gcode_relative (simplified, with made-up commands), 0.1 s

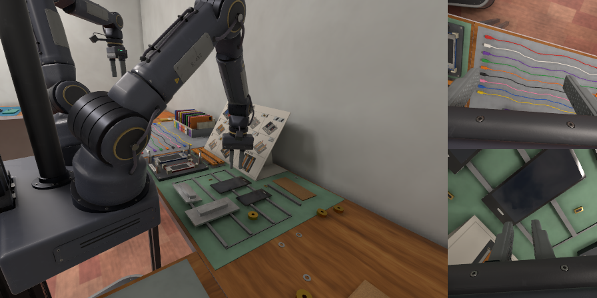R 496 -136 69, 0 1 -100, -75 66 0, 23. L 321 482 365, 0 0 -100, 0 100 0, 110. Base. Camera -60 -624 408, 66 66 -35, 72 -69 4

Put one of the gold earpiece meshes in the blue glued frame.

T1 G91 G1 X6.9 Y-14.1 Z-1.9 A0.0 B0.0 C-8.1 S23.0
